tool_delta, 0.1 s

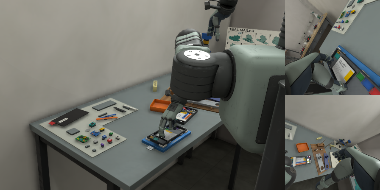R 290 215 1161, 0 100 0, -9 0 100, 81, tips 13 -10 103, 18 89 104, 3 90 105, -11 90 102. L 133 579 1035, 8 99 -7, 64 0 77, 73, tips 12 4 104, 20 -82 106, 5 -82 105, -8 -34 55. Base. Camera 618, 2 38 92, 100 -5 0

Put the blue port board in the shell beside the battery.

R500500500500500500500 L500499498500500500499t500500500i500501500m500500500r500500500 B500500500
